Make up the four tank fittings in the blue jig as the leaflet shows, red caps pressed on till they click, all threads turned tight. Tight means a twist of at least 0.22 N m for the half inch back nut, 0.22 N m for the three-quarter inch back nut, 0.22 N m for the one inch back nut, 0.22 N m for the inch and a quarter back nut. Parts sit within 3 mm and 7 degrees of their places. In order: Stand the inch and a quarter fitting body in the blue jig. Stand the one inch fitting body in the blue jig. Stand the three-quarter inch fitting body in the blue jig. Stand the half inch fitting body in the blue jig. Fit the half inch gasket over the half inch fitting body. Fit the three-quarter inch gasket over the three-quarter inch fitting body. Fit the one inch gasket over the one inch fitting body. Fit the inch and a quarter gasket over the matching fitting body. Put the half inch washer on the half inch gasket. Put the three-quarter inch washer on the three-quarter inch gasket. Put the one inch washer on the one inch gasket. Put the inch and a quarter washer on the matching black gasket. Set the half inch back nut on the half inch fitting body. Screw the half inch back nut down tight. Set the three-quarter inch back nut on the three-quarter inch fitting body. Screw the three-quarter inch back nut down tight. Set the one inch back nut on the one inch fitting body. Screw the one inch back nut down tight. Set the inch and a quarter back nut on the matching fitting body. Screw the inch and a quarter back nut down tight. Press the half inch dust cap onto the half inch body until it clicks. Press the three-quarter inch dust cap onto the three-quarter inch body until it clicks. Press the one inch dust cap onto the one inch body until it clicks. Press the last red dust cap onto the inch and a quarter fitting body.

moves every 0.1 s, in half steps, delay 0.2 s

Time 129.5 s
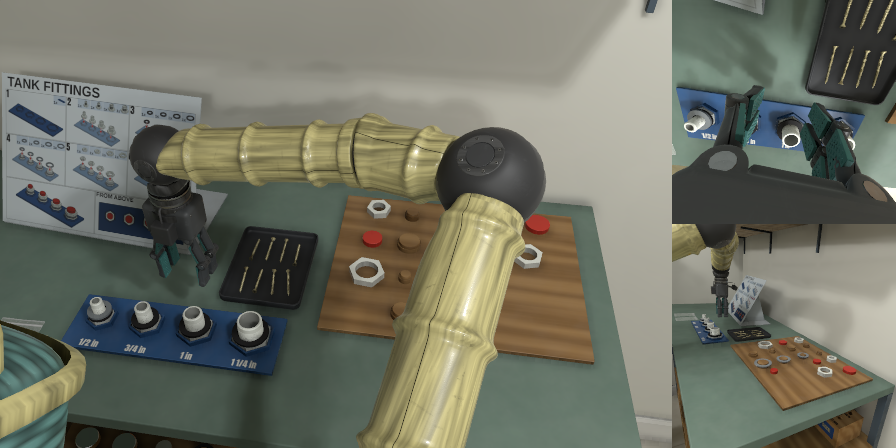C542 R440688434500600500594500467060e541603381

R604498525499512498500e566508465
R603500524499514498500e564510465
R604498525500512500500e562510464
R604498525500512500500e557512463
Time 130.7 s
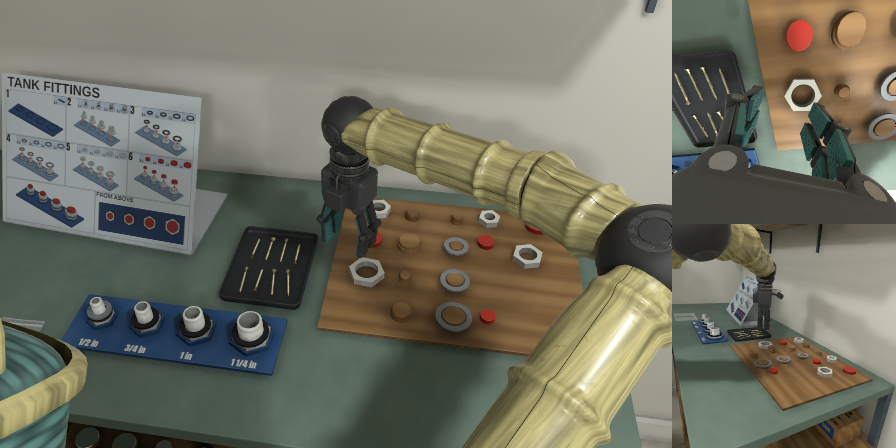C542 R509688450500600499582500443060e580611358

R601518524500506500500e531524479
R603522524499506498500e526524483
R601526524499506498500e524524483
R595528524e521526487
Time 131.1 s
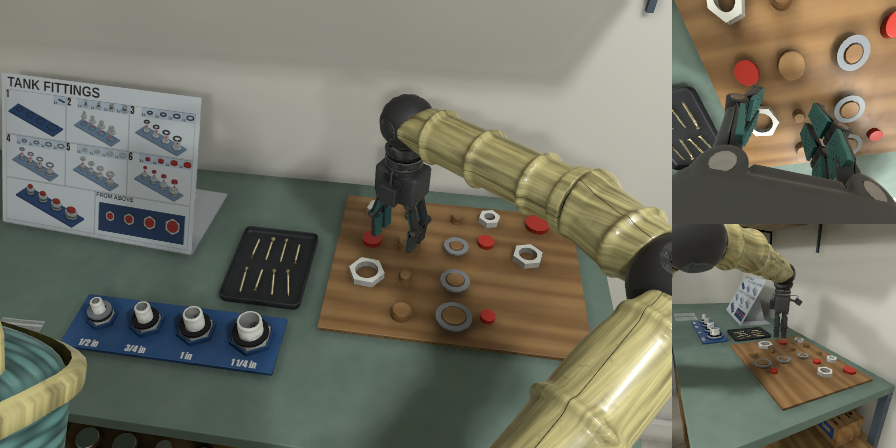C542 R531691456499600499579500438060e588616352

R586530521502502499500e518524490
R574528517e514522493
R551520512
R530512509
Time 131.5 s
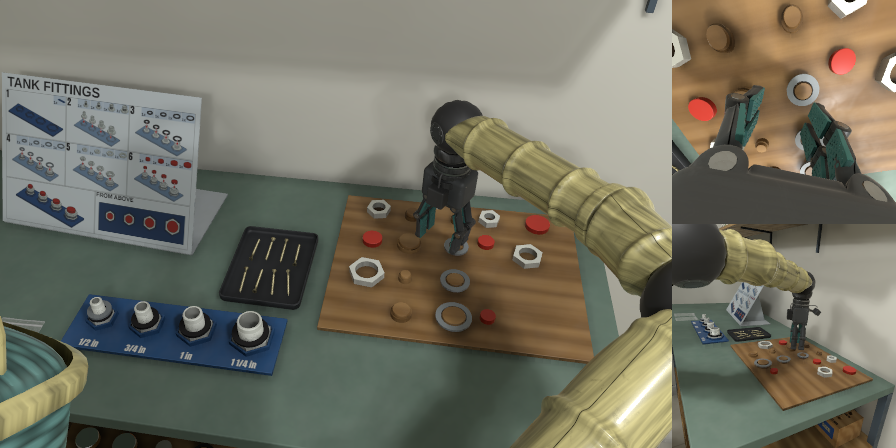C542 R552698460499600500577500436060e592622349

R512504504
hold
hold
R497500499
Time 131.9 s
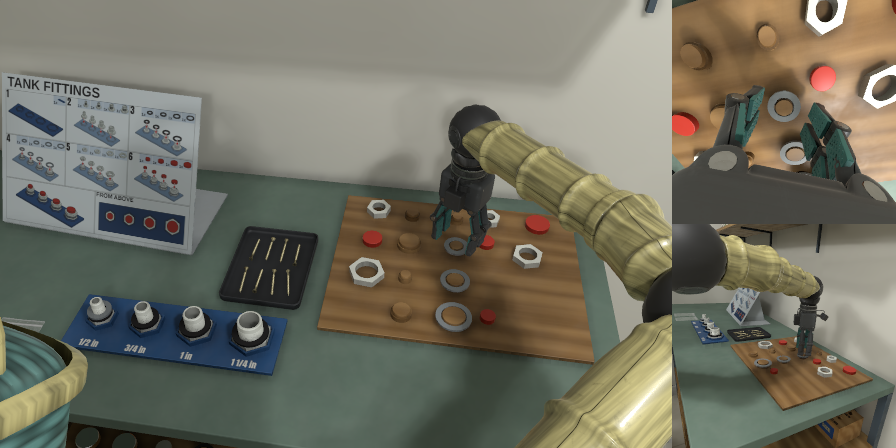C542 R558700462500600500577500436060e594624349

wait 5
R498498501
hold
hold
R497498499
hold
hold
R500508500
R500516500
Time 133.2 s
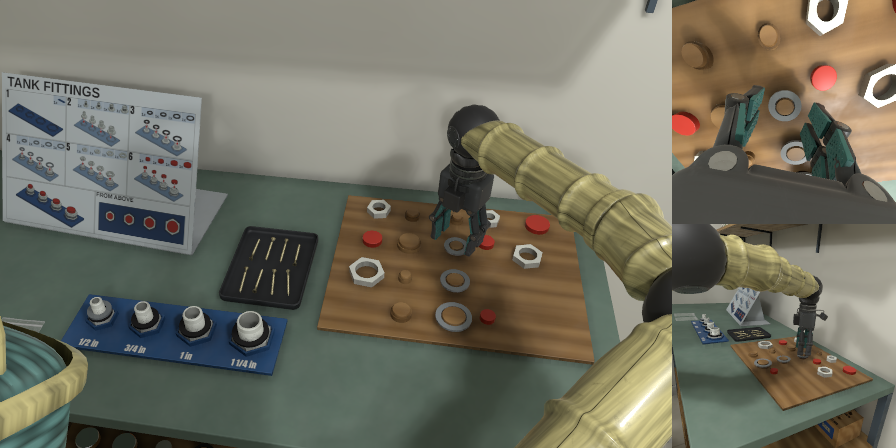C542 R558700462500600500577500436060e594624349

R500522500
R500520500
R500512500
hold
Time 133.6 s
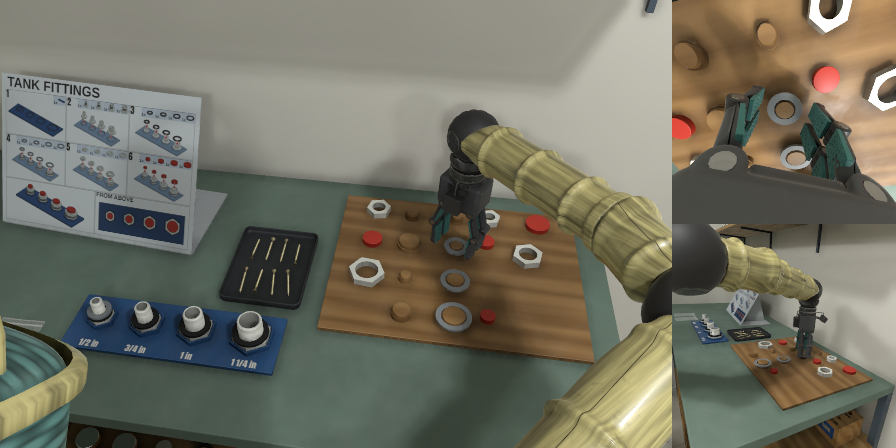C542 R558703462500600500577500436060e594625349

hold
R498498501500500500478
hold
hold
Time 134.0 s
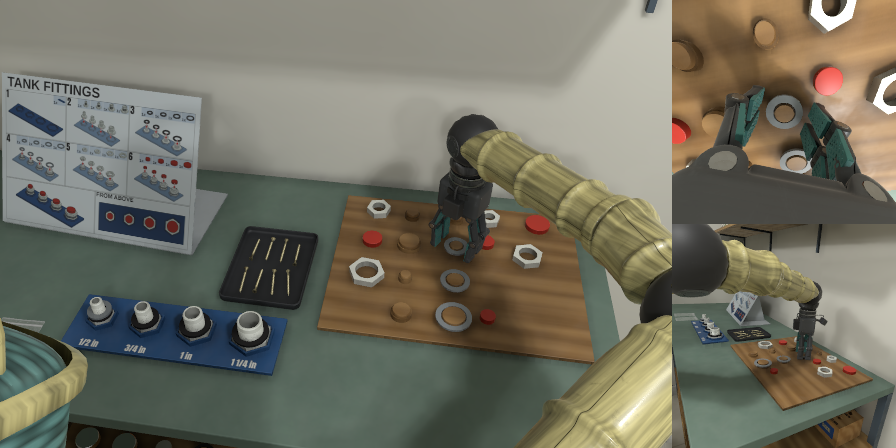C542 R558705462500600500577500436060e594625349

hold
hold
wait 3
R499486498
R497472497e501492496
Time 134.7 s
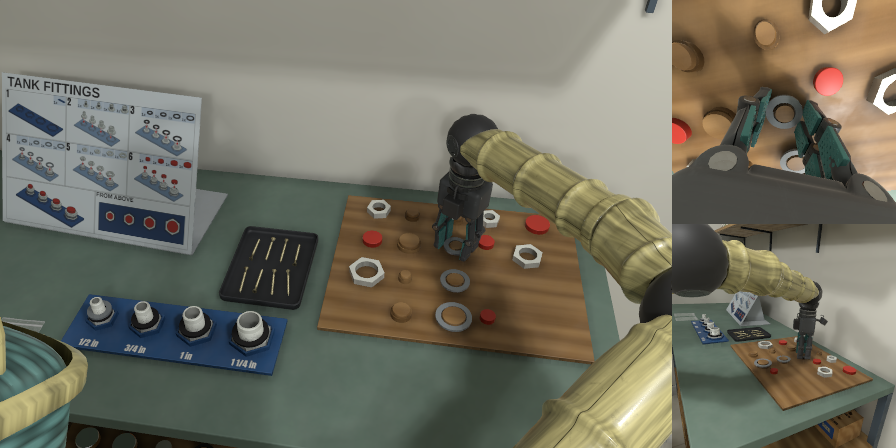C542 R558705462500600500577500436043e594625350

R481458494500498500500e499488496
R460454488499496498500e495482498
R430464480499492498500e490478501
R405482471500490500500e487480506
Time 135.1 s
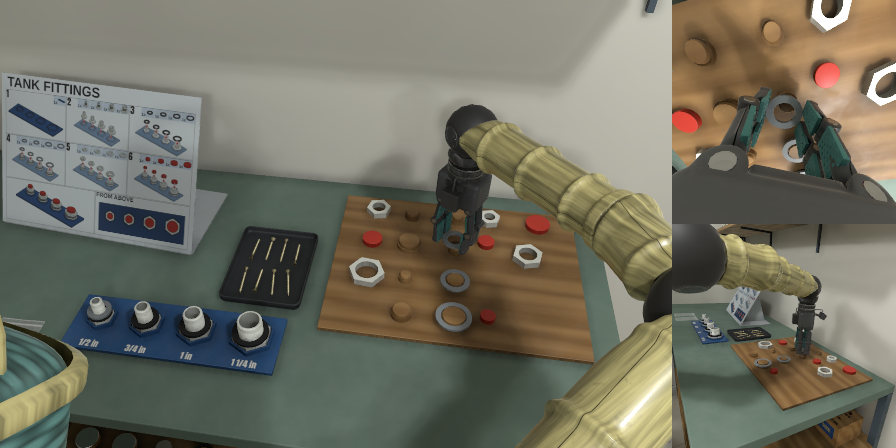C542 R555699461500600500577500437043e594624349

R395494466500488500500e484482510
R395496466498488501500e482484515
R395494466498490501500e479484518
R396494468499490503500e477482519
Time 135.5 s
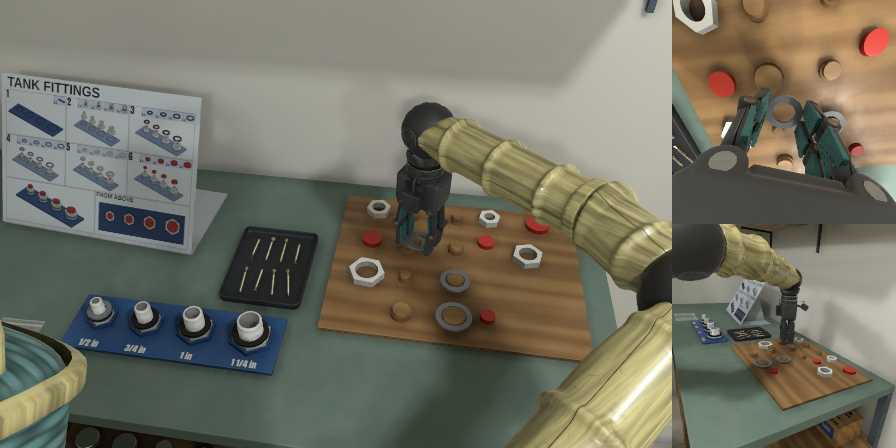C542 R535695455501600500582499443043e591619350

R393494467501488502500e474482522
R395494466501488502500e471484525
R395496466498488501500e466484529
R396496468498490501500e462484530
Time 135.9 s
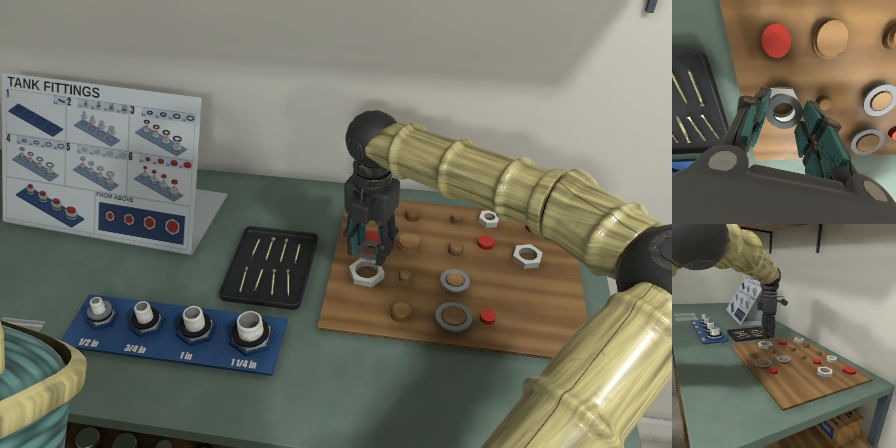C542 R513694448501600500587500450043e586615354

R394494469500490500500e458482531
R396494468501488502500e456482532
R395494466499488503500e452482533
R397494466498490501500e449484535
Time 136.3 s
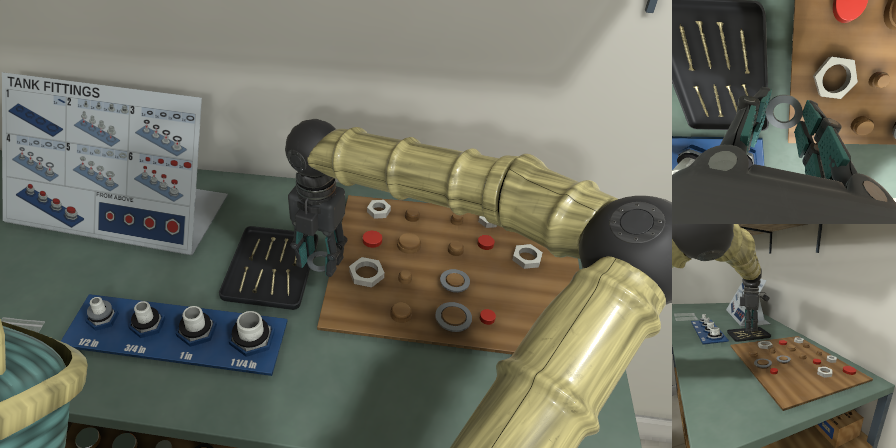C542 R490693441501600500590499457043e577611360

R396496468500488500500e445486536
R396496468501488502500e444484534
R395496466501488502500e438484536
R398496468500490500500e434486535
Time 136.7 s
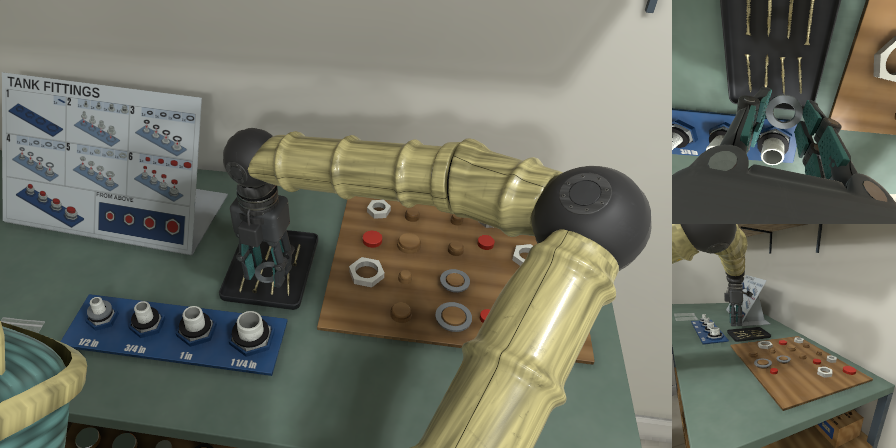C542 R467692434501600500594499466043e566607368

R396496468498490501500e432490536
R395498466498488501500e430490535
R395498466501488502500e426490532
R398500468501490502500e426492530
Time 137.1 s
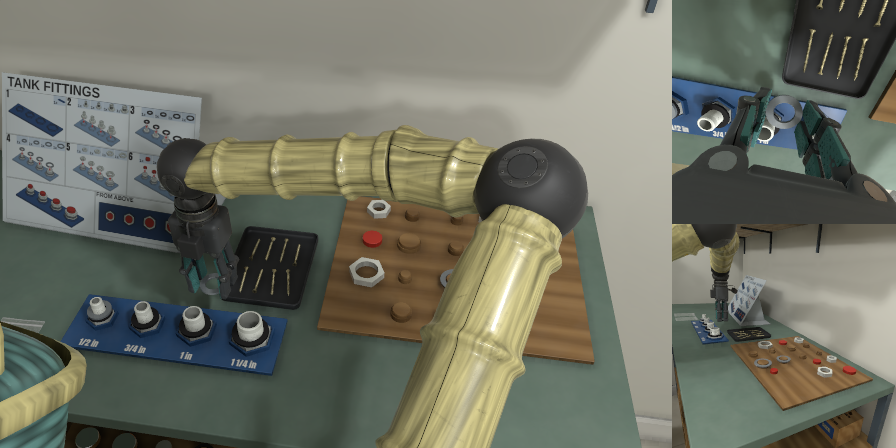C542 R445691427501600500596499473043e551604376

R410502472500490500500e429494527
R422504476500492500500e438500523
R447510482499494503500e459504516
R471512491e478504510
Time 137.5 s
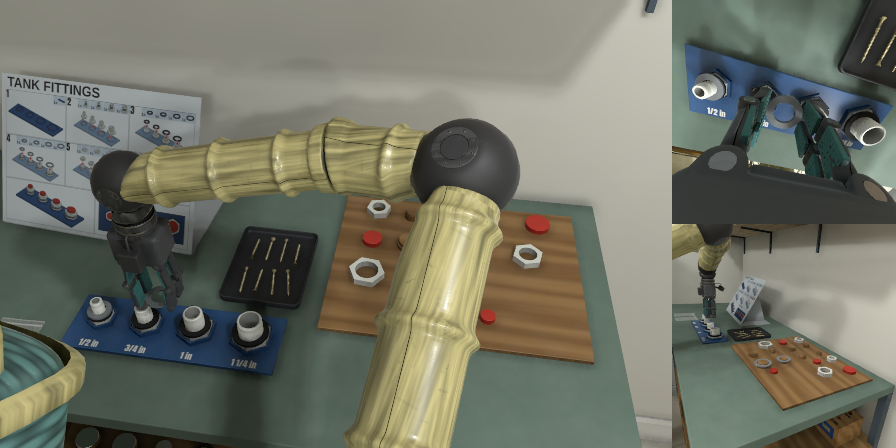C542 R424691421501600500598499481043e535602383

R490508495e491504505
Re499504503
R500500500
hold
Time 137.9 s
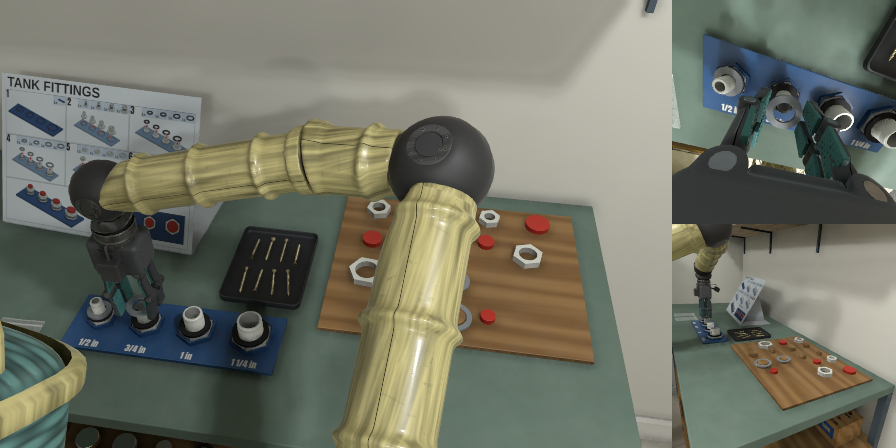C542 R418693419500600499598500483043e528602385

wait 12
R501502502
R499506504502500499500
R498508505
R498508505
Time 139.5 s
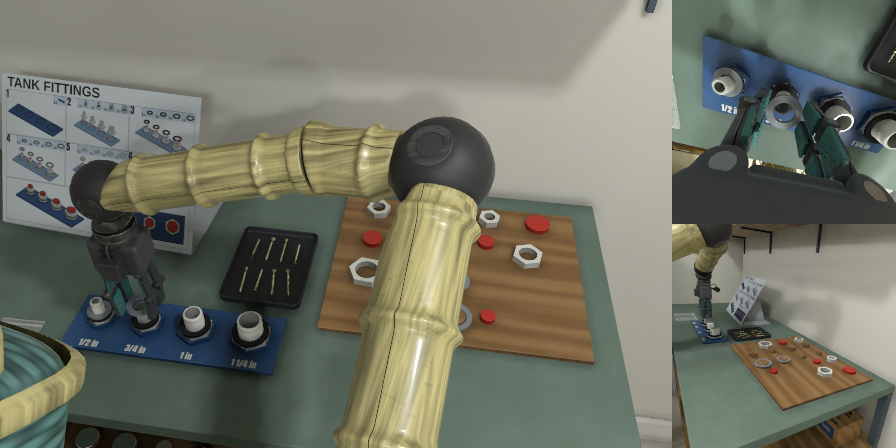C542 R418693419500600500598500483043e529603385

R499510504
R501510502
R500508500
R500508500
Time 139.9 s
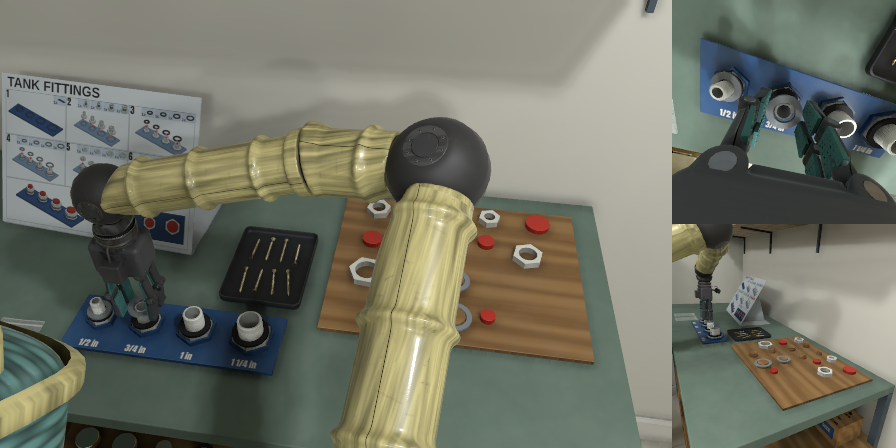C542 R418695420500600500598500483043e528603386

R500510500
R499510498
R499508498e499510504
R500508500
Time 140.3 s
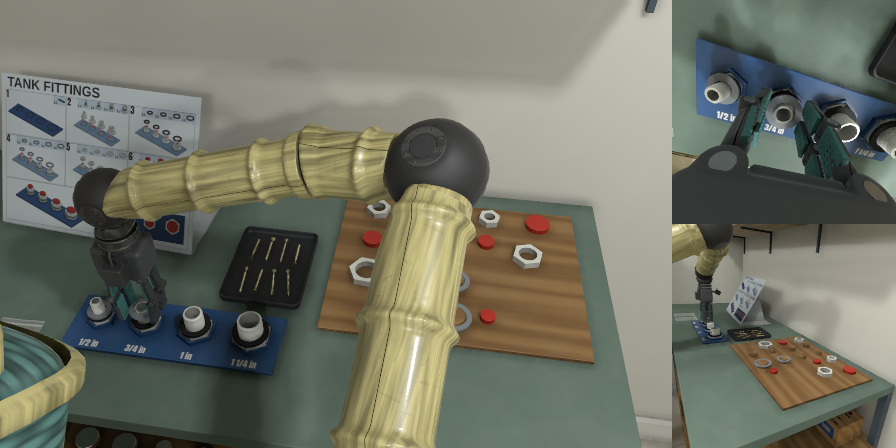C542 R418698420500600500598500483042e527604386

R500510500
R500510500
R499510498
R500510500
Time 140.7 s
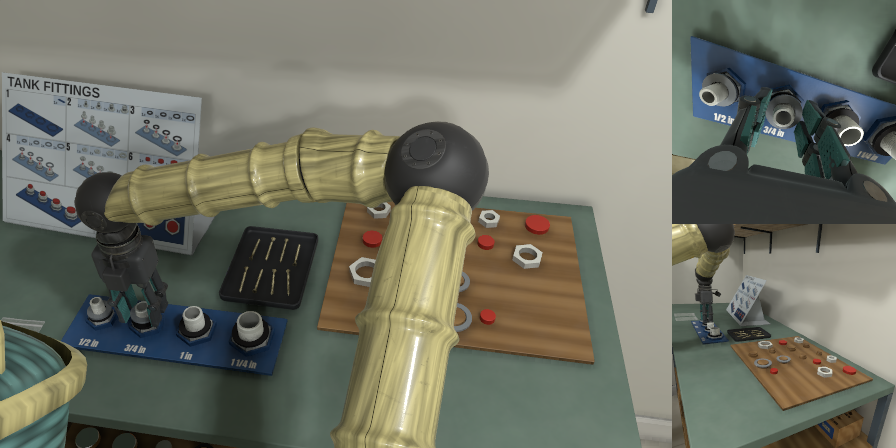C542 R418700420500600500598500483042e528605387

R500508500500500500515
hold
hold
hold
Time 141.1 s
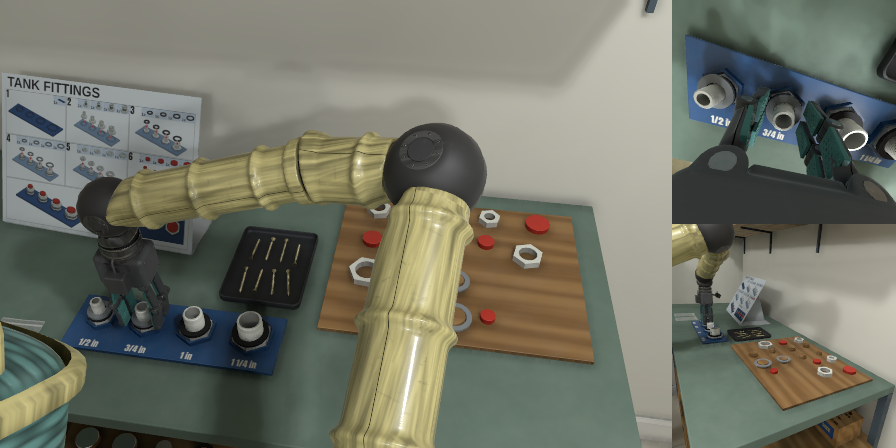C542 R418701420500600500598500483055e527606387

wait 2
R498486501
R500472500500500500510e504492494
R511450501e517484488
R529440505e531478479
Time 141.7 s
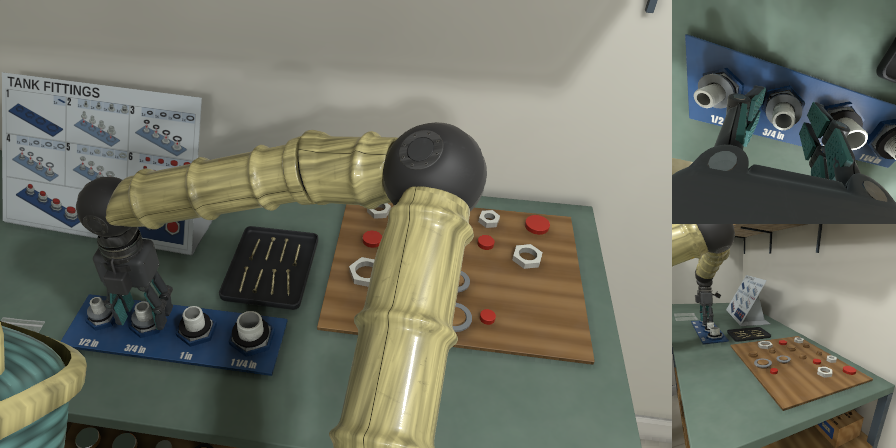C542 R418700420500600500598500483058e527605387

R563450510e557482470
R593474512e579496466
R610490517e591508464
R612498518e590512460
